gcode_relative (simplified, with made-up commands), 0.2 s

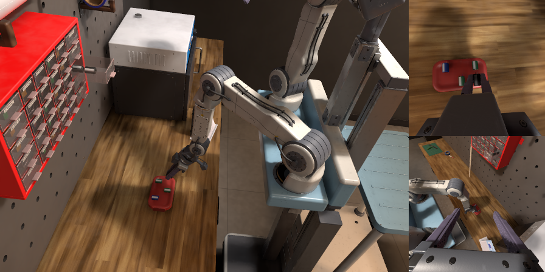R 508 -261 776, 42 54 -73, 79 -61 -1, 80. L 679 -71 85, 46 -12 -88, -2 -99 12, 17. Camera 581 851 1129, -2 -75 -66, -99 -6 10

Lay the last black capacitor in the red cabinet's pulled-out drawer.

T2 G91 G1 X6.4 Y10.2 Z44.6 A1.5 B-0.1 C-5.0 S11.6
